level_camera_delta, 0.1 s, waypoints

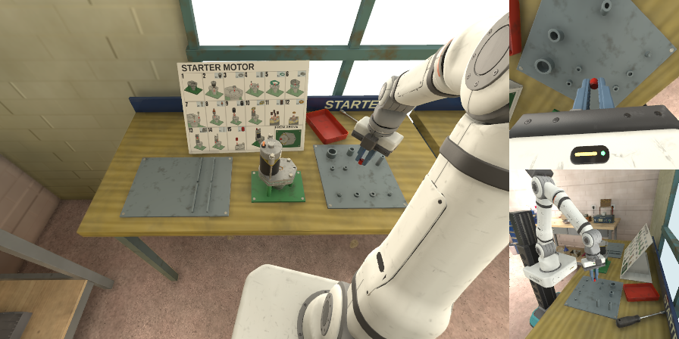R 327 518 444, 1 100 0, 66 0 -75, 12. Camera 605, 0 79 62, 100 0 0

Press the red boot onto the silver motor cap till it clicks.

R437458492500500500488
